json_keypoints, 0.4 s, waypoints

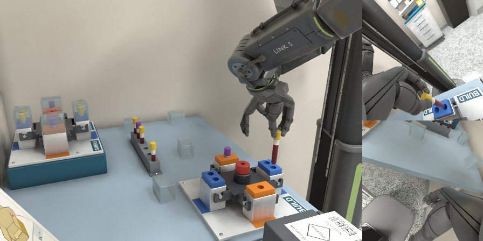R 118 -128 838, -39 22 -90, 92 1 -39, 81, tips 13 -10 103, 18 89 104, 3 90 105, -11 90 102, -24 88 86. L 171 256 989, 0 -1 -100, 80 60 0, 8, tips 13 -28 104, 19 -48 105, 5 -49 105, -9 -35 47, -18 -35 43. Base. Camera 383 956 1287, 1 -93 -36, -100 -1 0
{"right": {"points": [164.6, -154.1, 945.5, 72.1, -128.2, 857.8, 164.6, -127.4, 818.2], "thumb": [12.6, -10.4, 103.3], "index": [17.7, 89.0, 104.3], "middle": [3.3, 89.6, 105.3], "ring": [-10.5, 89.9, 102.2], "little": [-23.6, 87.9, 85.7]}, "left": {"points": [170.8, 256.6, 1108.8, 182.4, 264.4, 988.8, 159.8, 247.4, 988.8], "thumb": [12.8, -27.6, 104.4], "index": [19.4, -48.0, 105.2], "middle": [4.9, -48.9, 105.1], "ring": [-8.7, -35.4, 47.2], "little": [-18.2, -34.8, 43.2]}, "base": [0.0, 0.0, 0.000]}

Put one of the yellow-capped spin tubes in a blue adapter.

{"right": {"points": [164.6, -154.2, 945.6, 72.4, -128.7, 857.4, 165.1, -127.9, 818.2], "thumb": [12.5, -10.3, 103.3]}, "left": {"points": [170.7, 256.8, 1103.8, 178.7, 262.8, 983.8, 162.6, 250.9, 983.8], "thumb": [14.0, -41.4, 100.2], "index": [18.3, -42.5, 102.8], "middle": [4.5, -41.1, 101.9], "ring": [-8.0, -34.7, 47.7], "little": [-17.7, -33.9, 43.1]}, "base": [0.1, -0.1, 0.000]}
